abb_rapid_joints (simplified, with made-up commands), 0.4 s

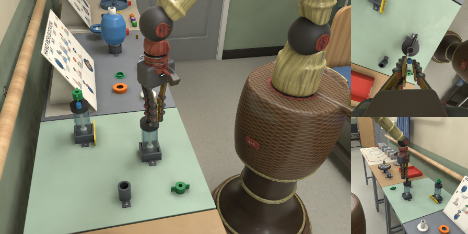R joints 12 6 34 94 1 46 77, 553 -106 186, 1 1 -100, -100 -2 -1, 14. Torso joints 184. Camera 976 507 759, -50 -62 -61, -79 61 4
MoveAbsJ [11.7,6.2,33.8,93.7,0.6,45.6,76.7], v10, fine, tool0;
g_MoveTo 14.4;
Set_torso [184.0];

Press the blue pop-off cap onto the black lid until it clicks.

MoveAbsJ [13.2,7.3,33.5,92.6,0.2,46.1,72.7], v50, fine, tool0;
g_MoveTo 0.4;
